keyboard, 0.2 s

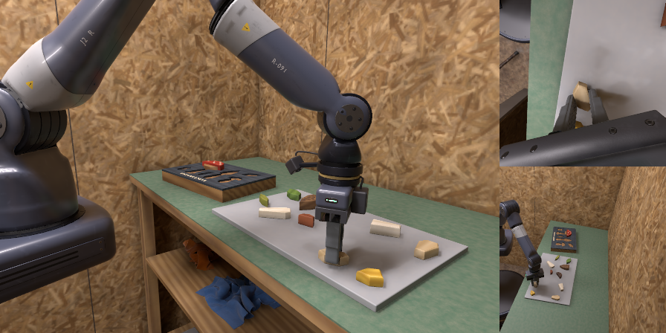R 142 252 482, 0 100 0, 42 0 91, 23. Camera 286, 0 22 98, 100 0 0

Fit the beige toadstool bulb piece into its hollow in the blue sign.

> a1 r18 w2 x9
